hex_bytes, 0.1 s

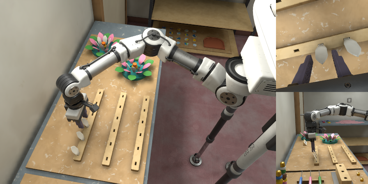R -201 784 486, 6 100 0, -16 1 -99, 42. Base. Camera 1652, 3 77 64, 100 -4 0

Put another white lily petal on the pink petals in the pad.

8007FF805800800800C9F800800800
